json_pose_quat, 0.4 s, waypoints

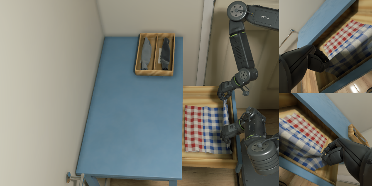R 384 -104 797, -8 0 -100, 99 -8 -8, 0, tips 14 39 101, 18 49 105, 3 46 104, -11 44 102, -23 46 92. L 383 117 793, -8 0 -100, -100 0 8, 0, tips 14 -37 103, 17 -49 106, 4 -47 105, -11 -42 102, -23 -44 92. Base. Camera 628 892 2154, 11 -60 -79, -99 -9 -8
{"right": {"position": [0.384, -0.104, 0.797], "rotation": [0.028, -0.733, -0.679, 0.028], "gripper": 0.000, "thumb": [0.014, 0.039, 0.101], "index": [0.018, 0.049, 0.105], "middle": [0.003, 0.046, 0.104], "ring": [-0.011, 0.044, 0.102], "little": [-0.023, 0.046, 0.092]}, "left": {"position": [0.383, 0.117, 0.793], "rotation": [0.028, 0.708, -0.705, -0.027], "gripper": 0.000, "thumb": [0.014, -0.037, 0.103], "index": [0.017, -0.049, 0.106], "middle": [0.004, -0.047, 0.105], "ring": [-0.011, -0.042, 0.102], "little": [-0.023, -0.044, 0.092]}, "base": [0.000, 0.000, 0.000]}

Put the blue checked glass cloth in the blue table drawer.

{"right": {"position": [0.454, -0.104, 0.728], "rotation": [0.099, -0.724, -0.676, 0.091], "thumb": [0.014, 0.047, 0.097], "index": [0.017, 0.041, 0.102], "middle": [0.003, 0.045, 0.103], "ring": [-0.011, 0.045, 0.102]}, "left": {"position": [0.450, 0.117, 0.727], "rotation": [0.095, 0.702, -0.700, -0.096], "thumb": [0.015, -0.048, 0.098], "index": [0.017, -0.038, 0.102], "middle": [0.004, -0.043, 0.103]}}
